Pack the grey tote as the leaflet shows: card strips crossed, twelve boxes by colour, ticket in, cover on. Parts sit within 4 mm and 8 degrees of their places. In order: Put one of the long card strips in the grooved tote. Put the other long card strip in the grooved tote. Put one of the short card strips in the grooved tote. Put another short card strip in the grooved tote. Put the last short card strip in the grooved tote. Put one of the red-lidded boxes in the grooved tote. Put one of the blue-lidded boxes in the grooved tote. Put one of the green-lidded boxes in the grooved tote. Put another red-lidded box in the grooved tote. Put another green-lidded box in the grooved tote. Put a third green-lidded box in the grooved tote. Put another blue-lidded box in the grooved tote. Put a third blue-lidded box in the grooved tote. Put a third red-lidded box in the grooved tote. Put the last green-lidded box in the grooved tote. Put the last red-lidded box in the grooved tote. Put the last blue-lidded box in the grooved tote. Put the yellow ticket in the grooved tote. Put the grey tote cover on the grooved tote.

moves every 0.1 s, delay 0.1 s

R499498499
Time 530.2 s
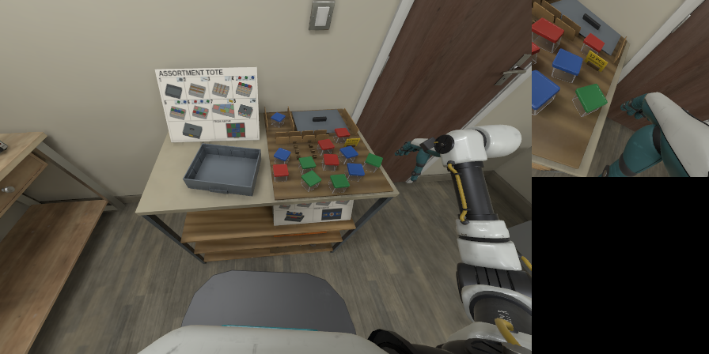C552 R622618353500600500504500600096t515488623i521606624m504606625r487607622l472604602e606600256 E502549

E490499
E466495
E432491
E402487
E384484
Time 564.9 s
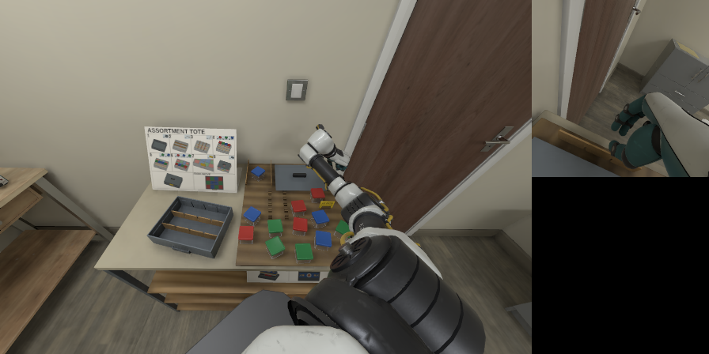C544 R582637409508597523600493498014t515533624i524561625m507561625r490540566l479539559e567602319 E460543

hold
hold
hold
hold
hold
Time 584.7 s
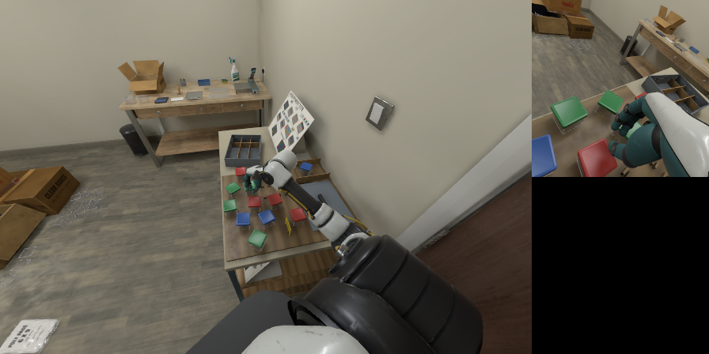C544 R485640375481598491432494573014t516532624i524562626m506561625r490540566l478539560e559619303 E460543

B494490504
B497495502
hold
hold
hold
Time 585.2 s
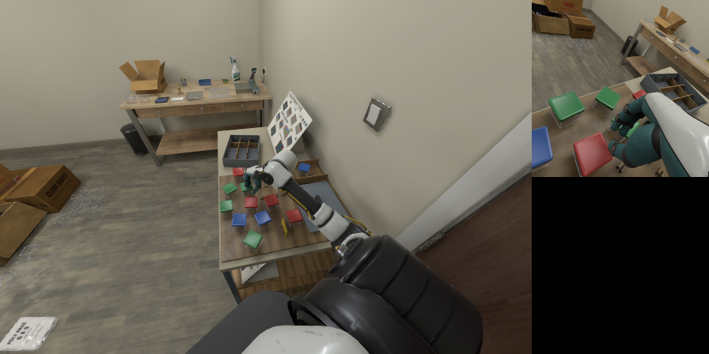C544 R485640375481598491432494573014t516532624i524562626m506561625r490540566l478539560e560619304 E460543

hold
hold
hold
hold
hold
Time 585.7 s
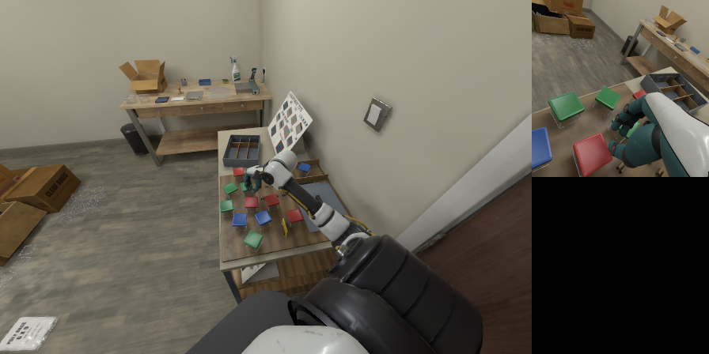C544 R486640375481598490432494573014t516532624i524562626m506561625r490540566l478539560e561619304 E460543

R509498505501502498500
R520498512501503497500
R532498520502505495500
R539497525502507494500
R542497527503508493500
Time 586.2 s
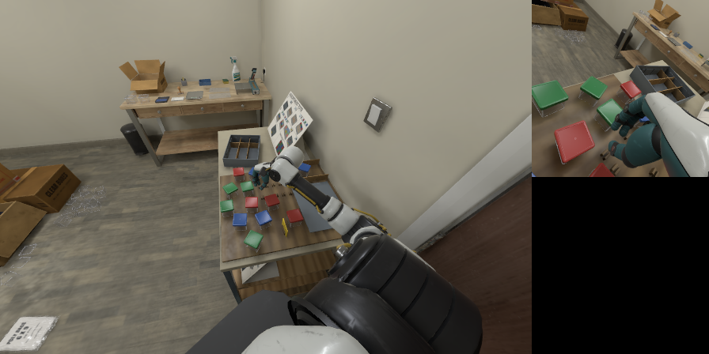C544 R496640382486599493436496577014t516532624i524562626m506561625r490540566l478539560e568613306 E460543

R543497528503508492500
R541498528503507492500
R540497529504507492500
R540497529504508492500
R540497530504508492500
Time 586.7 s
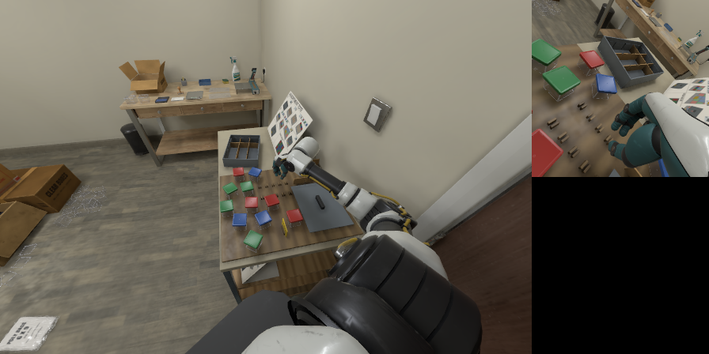C544 R519639398499600500447500585014t516532624i524562626m506561625r490540566l478539560e577601311 E460543

R540498531504507492500
R539498532505507491500
R538497532505508491500
R538498533505508491500
R537498534506507491500
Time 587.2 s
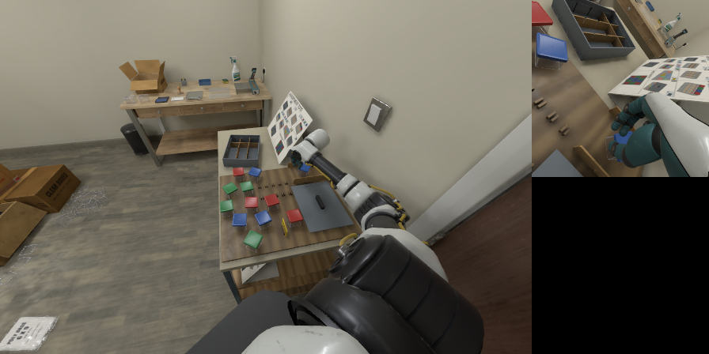C544 R541638415514599506460500592014t516532624i524562626m506561625r490540566l478539560e574599315 E460543

R535498534506507490500
R532497533506507490500
R529497531506507491500
R525498527505506492500
R521498523505505492500
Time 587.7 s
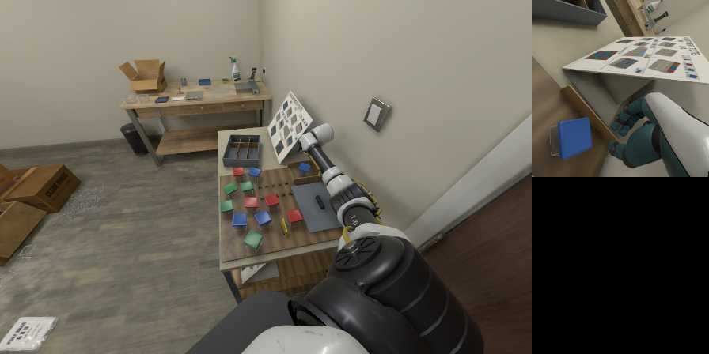C544 R560638433530595512472497596014t515532624i524562626m506561625r490540566l478539560e560599324 E460543

R517498520504503493500
R514497517504503494500
R511497513503503495500
R507498509503502496500
hold
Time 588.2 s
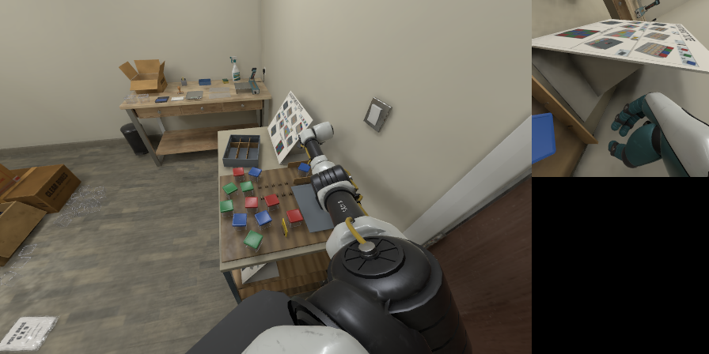C544 R569638443540590514477495597014t515532624i524562626m506561625r490540566l478539560e545591333 E460543

R499497499
hold
hold
hold
hold
R495497493500502502500
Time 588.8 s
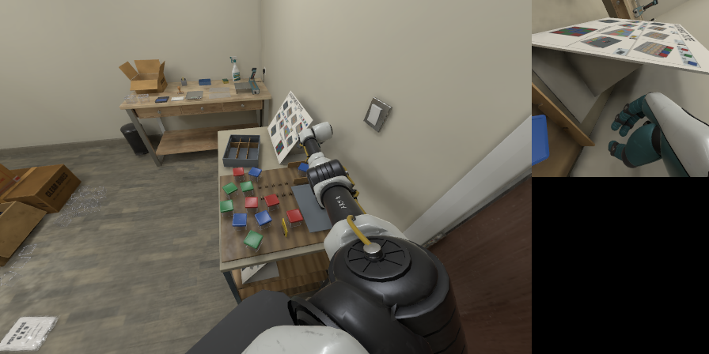C544 R569638445541590516477493597014t515532624i524562626m506561625r490540566l478539560e542587335 E460543

R489497488501504506500
R483497483501506509500
R479497480500507512500
R473496479499507515500
R469497478498506517500
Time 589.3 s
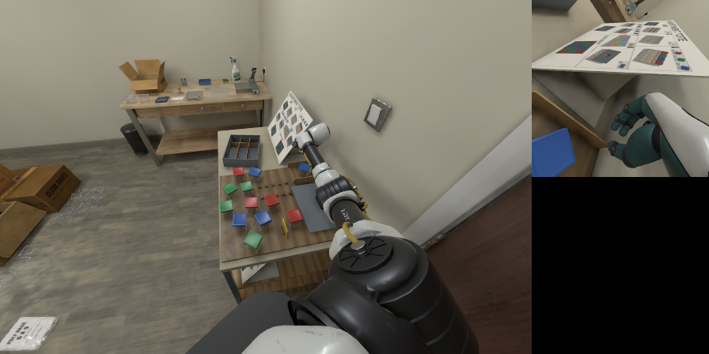C544 R561638438529595513488490599014t515532624i524562626m506561625r490540566l478539560e550597329 E460543

R467497480497504519500
R469497483497502519500
R474497488497500516500
R482498493497499511500
R490498497498499506500
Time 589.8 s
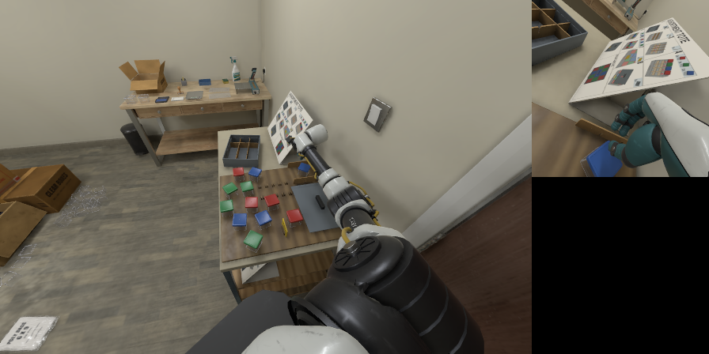C544 R544638430500600508495492600014t515532624i524562626m506561625r490540566l478539560e558602323 E460543

hold
R499498498500500501500
hold
hold
hold
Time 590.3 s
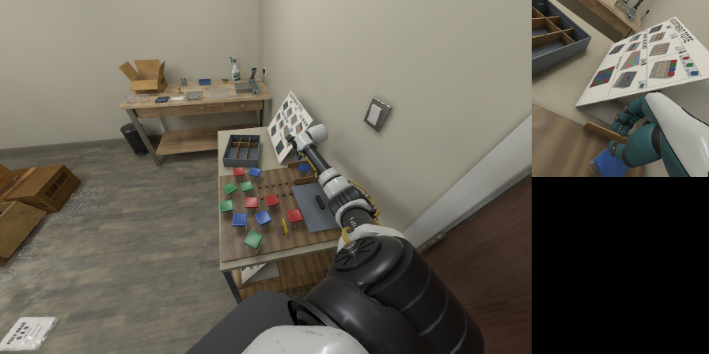C544 R542638430496600507495493600014t515532624i524562626m506561625r490540566l478539560e558601323 E460543

hold
R501497499
R501497498
hold
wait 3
B498495501
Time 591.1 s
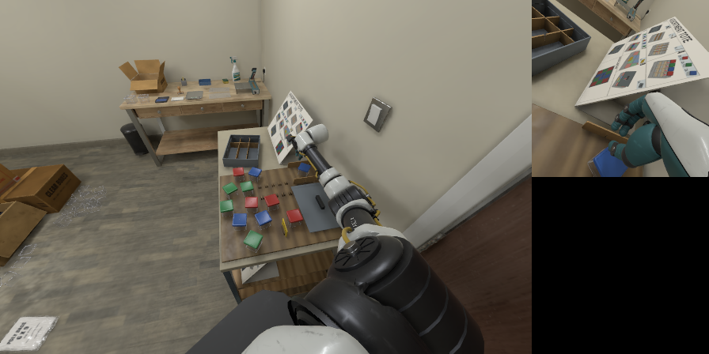C544 R543638430496600507495493600014t515532624i524562626m506561625r490540566l478539560e559601323 E460543

B495487502
B492479504
R504500500 B490473505
B488468506
B487466507
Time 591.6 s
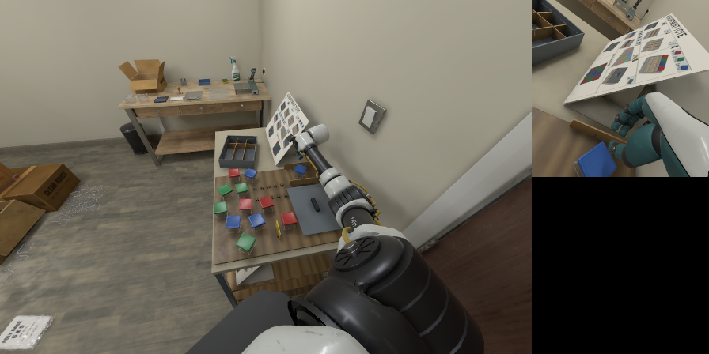C544 R544638430496600507495493600014t515532624i524562626m506561625r490540566l478539560e558601323 E460543

B488468507
B490472505
B492477504
B494485503
hold
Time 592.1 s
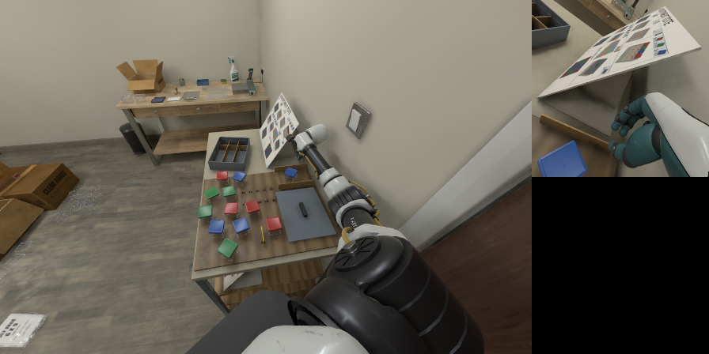C544 R542638430496600507494493600014t515532624i524562626m506561625r490540566l478539560e557601322 E460543

hold
hold
hold
hold
hold
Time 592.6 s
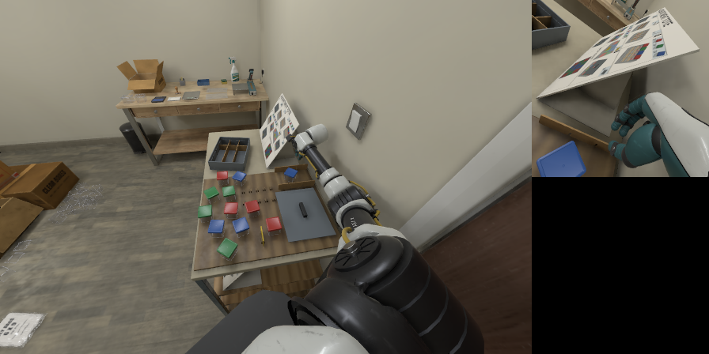C544 R543637430497600507495493600014t515532624i524562626m506561625r490540566l478539560e559601323 E460543

hold
hold
hold
R495498498500499503500
R490498498499497507500
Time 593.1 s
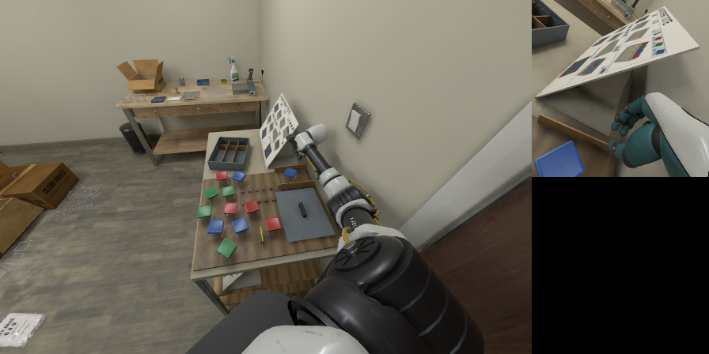C544 R543638430496600507494493600014t515532624i524562626m506561625r490540566l478539560e559601323 E460543

R486498499499495510500
R484498500499494511500
R486498500499494510500
R490498500500495507500
R494497500
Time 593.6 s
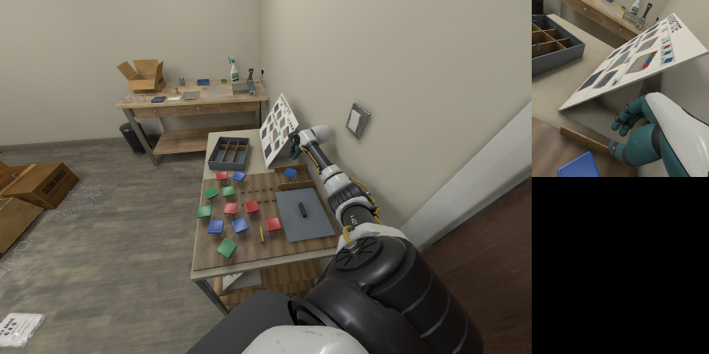C544 R535638430479598503486494599014t515532624i524562626m506561625r490540566l478539560e558599324 E460543

hold
hold
R500498498
R500500498
R500507498500500501500
R500515498
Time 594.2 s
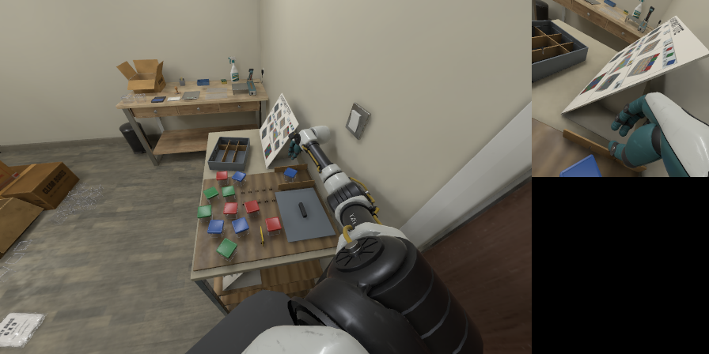C544 R534638431477597503485493599014t515532624i524562626m506561625r490540566l478539560e558599325 E460543

R500522498
R500524499
R500524499
R499522498
R499518498
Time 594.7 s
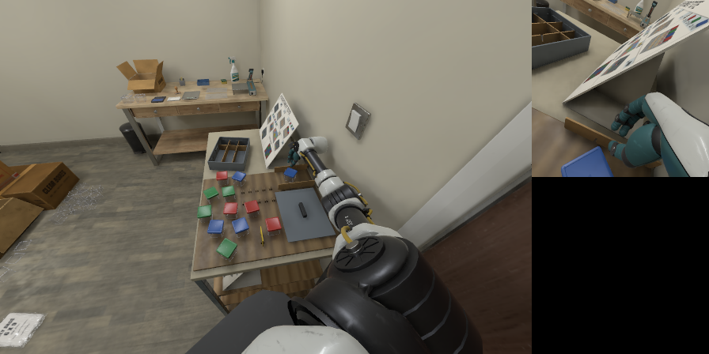C544 R534651431476597503485493599014t515532624i524562626m506561625r490540566l478539560e554601325 E460543

R499513498
R500506498
hold
hold
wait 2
Rt500505500i500494500m500495500
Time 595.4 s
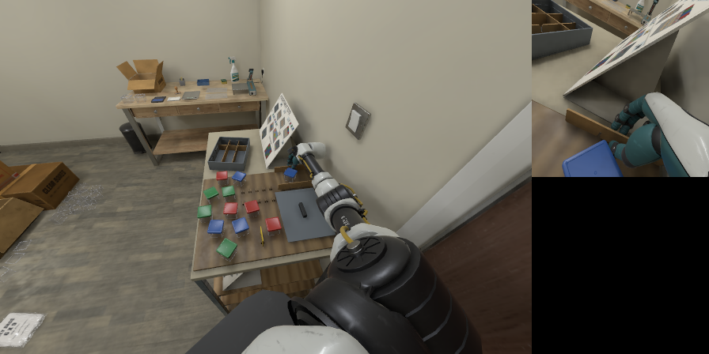C544 R534657431476597503485493599014t515532624i524562626m506561625r490540566l478539560e551602325 E460543

hold
Rt499505500i500493500m500495500
Rt499505500i500493500m500495500
Rt500504500m500495500
Rt500501500i499497499m500499500
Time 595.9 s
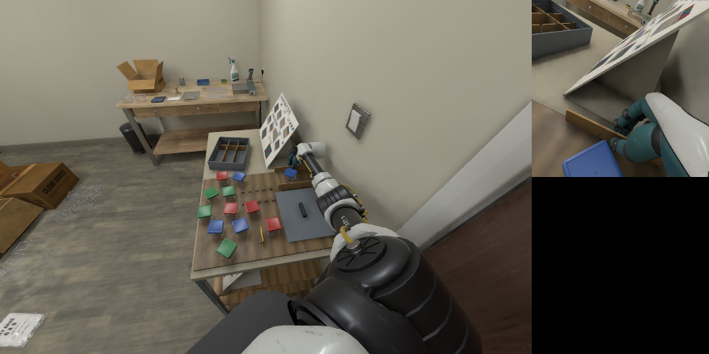C544 R534657431476597503485493599001t515538625i524554627m506554626r490540566l478539560e551602325 E460543

Rt501506497i499496498m500499498r500500499l501500499
Rt501511496i499496498m500497498r500500497l501500497
R500496498t502514495m500496498
R500486498m500495498r500500497l501500497
R500475498r500500497
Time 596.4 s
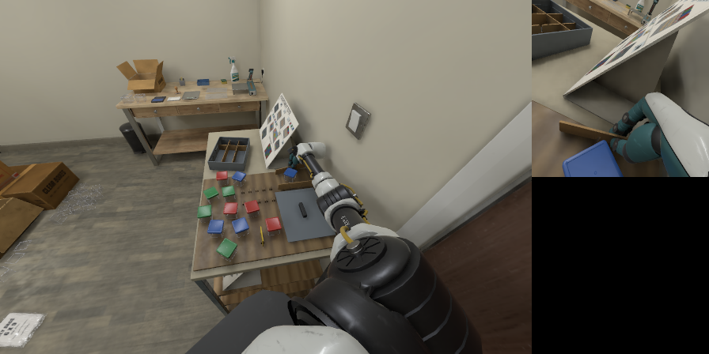C544 R534656431476597503485493599000t514538624i523549625m506554625r490540563l479539557e551602325 E460543

R500464498m499495497r500500497l500500498
R500461497r500500497l500500498
R500465495499498500500
R500474492499497500500m500496498r500501497l500501498
R501486493
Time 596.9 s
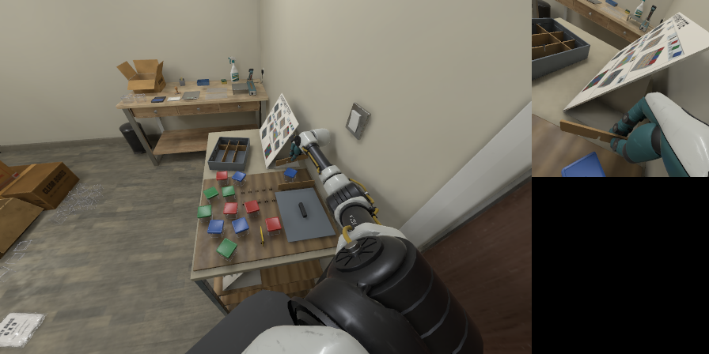C544 R534640430477597502484494598000t514538624i524550625m506553625r490540559l479539554e558600324 E460543

R500494496
Rr499501499l500501498
hold
hold
R499498496498503500500t503513496r500501499l500501499
R498498494495506501500
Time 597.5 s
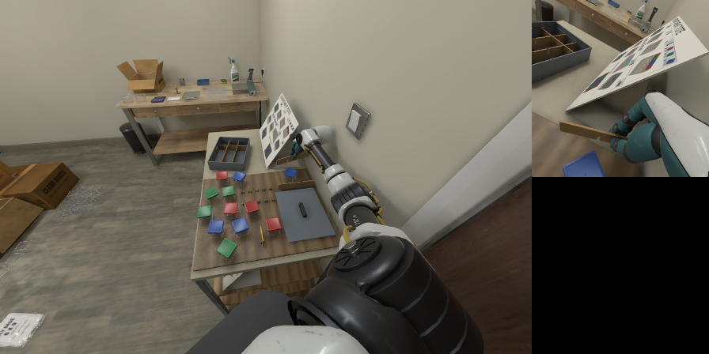C544 R534638429477597502483494598000t514538624i524550625m506554625r490541557l478541551e560599324 E460543

R498498493494508501500
R498497493495508500500
hold
hold
hold
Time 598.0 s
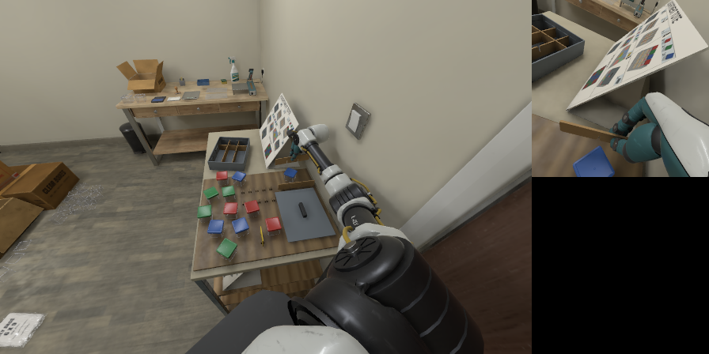C544 R533637426476597497494502600000t514538624i524550625m506554625r490542556l478542550e559600324 E460543

hold
B502505498
B506515494
B511526489
B516535485
B520544482
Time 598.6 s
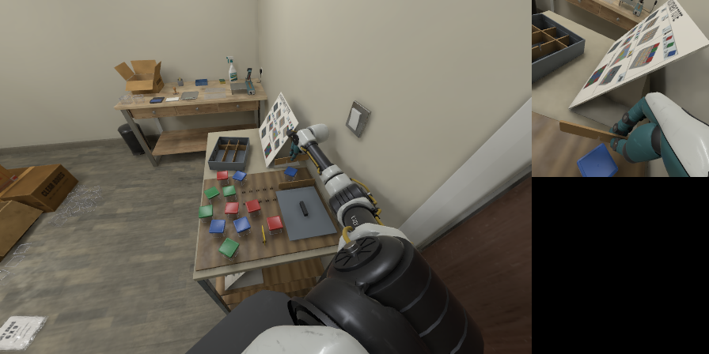C544 R532638426475597497494502600000t514538624i524550625m506554625r490542556l478542550e557600323 E460543

B523551480
B525555477
Rt504513495i500500499r500501500 B527558475
B527559475
B527559476
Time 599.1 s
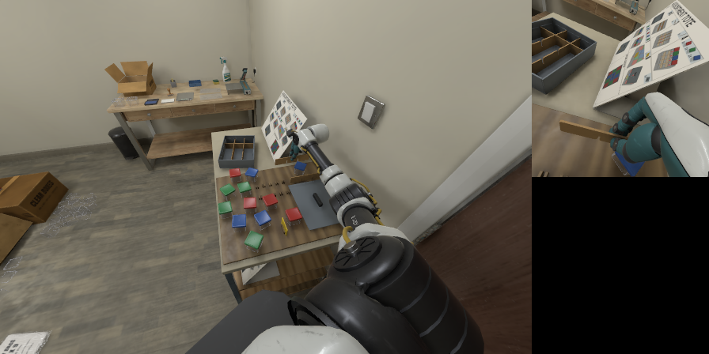C544 R533637426476597497494501600000t514538624i524550625m506554625r490542556l478542550e559600324 E460543

B525556477
B523552478
B521545481
B517537485
B512529488
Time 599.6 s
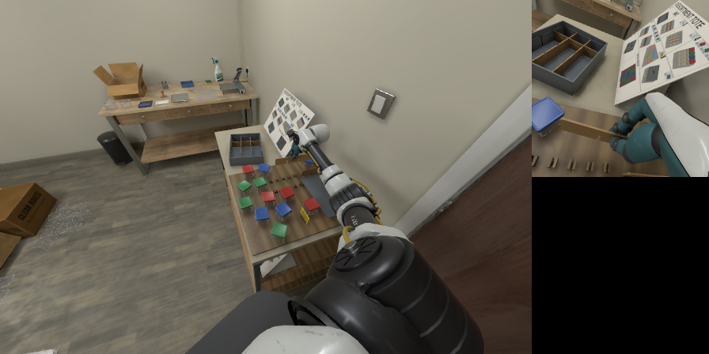C544 R534637427476597497494501600000t515538624i524550626m506554625r490543556l478542550e561600325 E460543

B508519492
B504508497
B503503499
B507504498
B515507497
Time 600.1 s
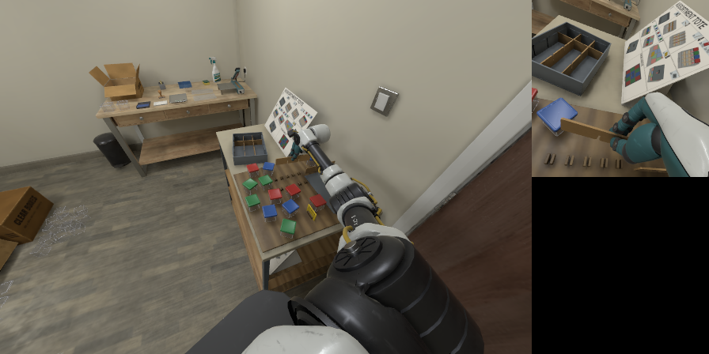C544 R535638427476597497494501600000t515538624i524550626m506554625r490543556l478542550e560599324 E460543

B522511496
B527515495
B532519494
B537522493
B541523491
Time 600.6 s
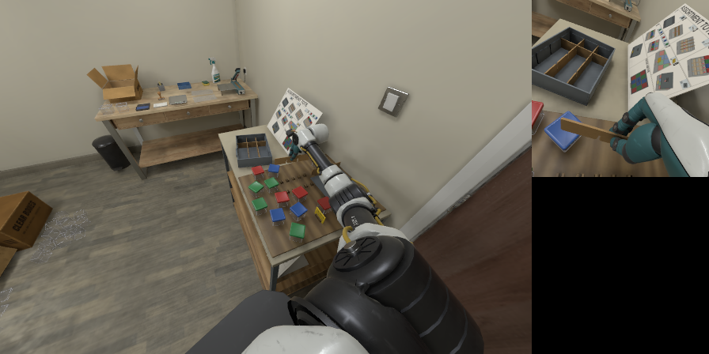C544 R533637426476597497494501600000t515538624i524550626m506554625r490543556l478542550e559600324 E460543

B544524491
B547526491
B549528490
B549528490
B550528490
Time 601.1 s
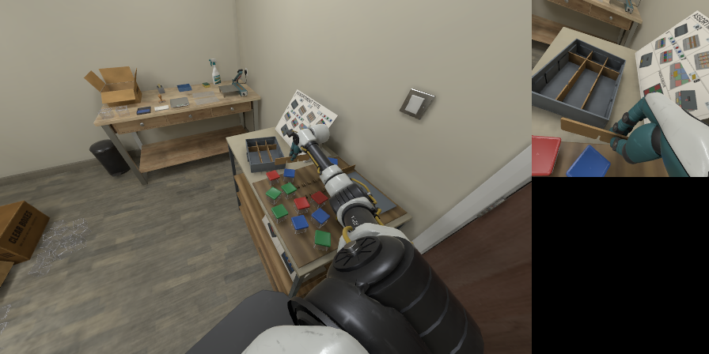C544 R533637426476597497494502600000t515538624i524550626m506554625r490543556l478542550e559600324 E460543

B549527490
B547526491
B544525492
B542523492
B537520492
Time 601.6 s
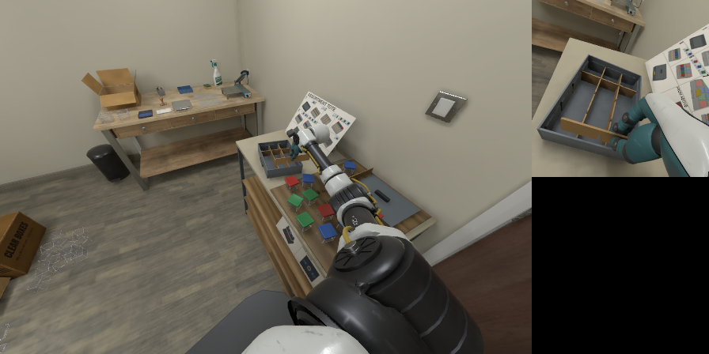C544 R534638426476597497494502600000t515538624i524550626m506554625r490543556l478542550e560600323 E460543

B532518493
B526515495
B521512496
B515508497
B509505498
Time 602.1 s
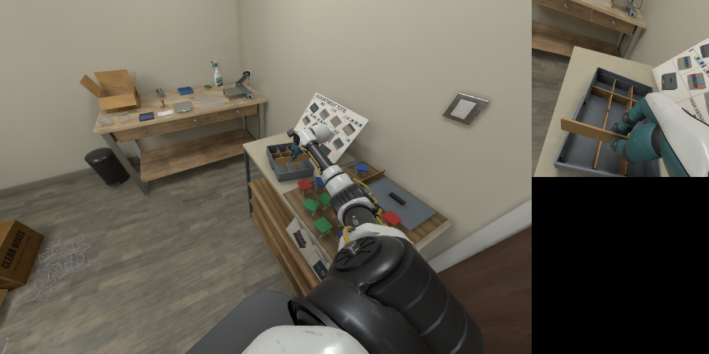C544 R534637426476597497494502600000t515539624i524550626m506554625r490543556l478542550e561599323 E460543

hold
hold
hold
hold
hold
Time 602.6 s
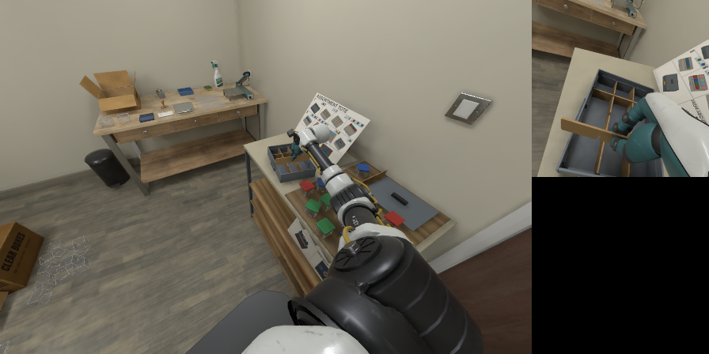C544 R534637426476597497494502600000t515539624i524551626m506554625r490543556l478542550e559600324 E460543

R501500504502499498500
R506502508504498497500
R508505510505498497500
R507507509505498497500
R504508505
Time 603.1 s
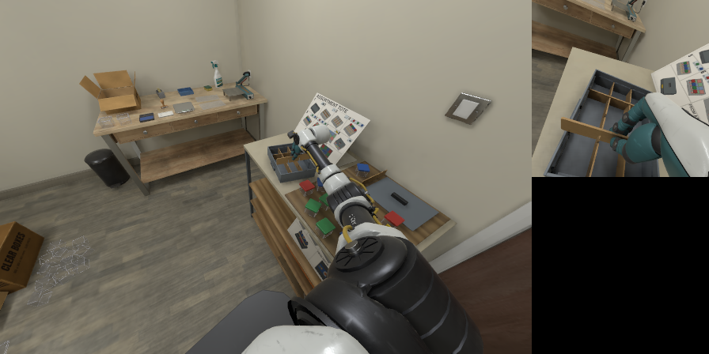C544 R536639430479598501492498600000t515539624i524551626m506554625r490543556l478542550e557599325 E460543

R501508501
R499508498
R498506498
R499504498500500502500
R500502498500500504500
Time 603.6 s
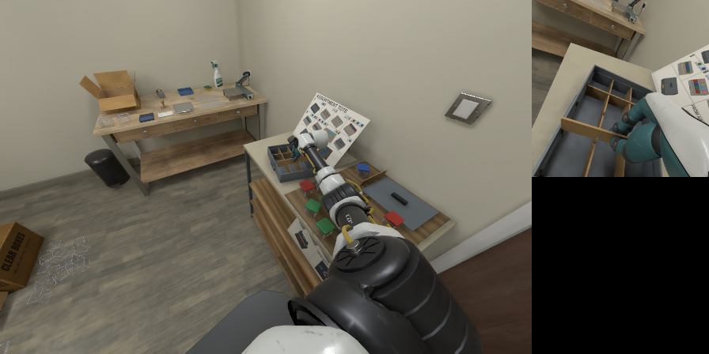C544 R537645432481598503490495599000t515539624i524551626m506554625r490543556l478542550e554600325 E460543

R501504498499500504500
R501507498499500504500
R500509499
R500511498
R500507498
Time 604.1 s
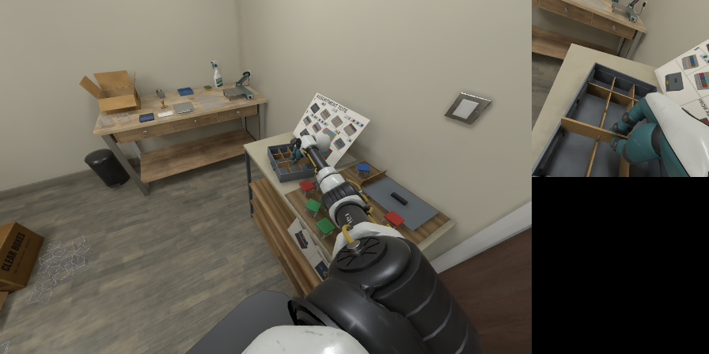C544 R537649432474597502491496599000t515539624i524551626m506554625r490543556l478542550e553600326 E460543

R499502498
hold
hold
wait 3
R499497497
hold
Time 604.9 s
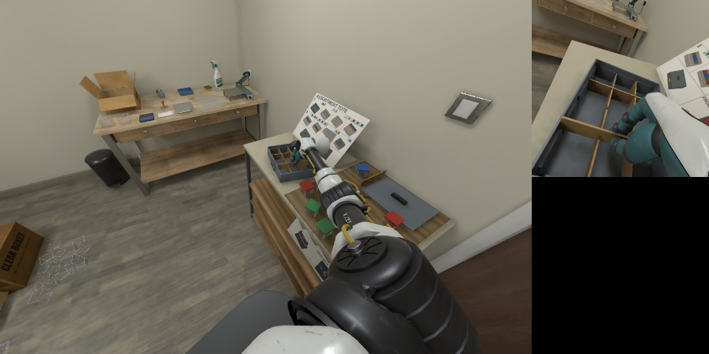C544 R537651432474597502491496599000t515539624i524551626m506554625r490543556l478542550e552600326 E460543

hold
hold
R499503498
R499507498
R499510498501500501500
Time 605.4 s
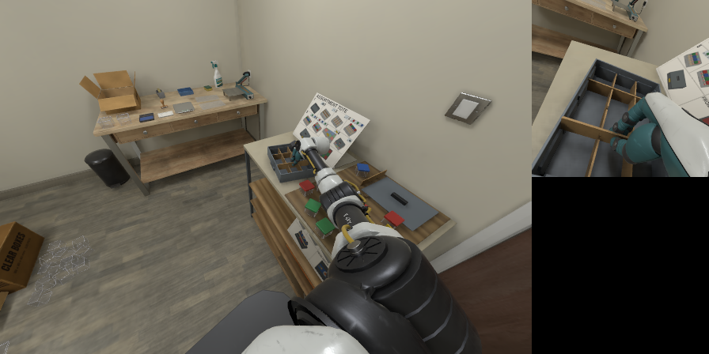C544 R537651432475597502491496599000t515539624i524551626m506554625r490543556l478542550e552600326 E460543

R499510497
R499509497501500500500
R499508498
R499504498501500500500
hold
